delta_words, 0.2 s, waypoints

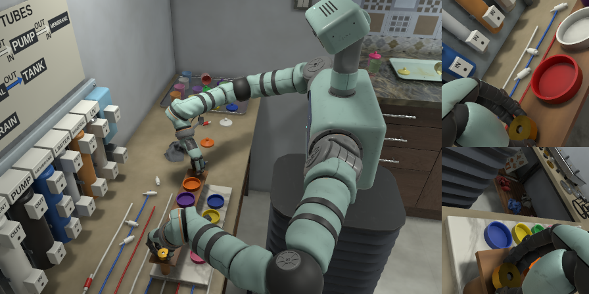R -84 770 932, 0 100 1, 43 1 -90, 20, tips 11 23 104, 21 57 105, 6 56 105. L -150 771 585, 1 100 -1, 84 -2 -54, 21, tips 12 -23 104, 19 -58 105, 5 -57 105. Base. Camera 1727, 0 59 81, 100 0 0

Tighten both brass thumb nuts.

R right 1 up 1 tipnear 1 cw 23 close 15t506531486i497484495m499485494 L up 1 away 1 cw 22 close 15t504472488i499517494m500517493 B500500500
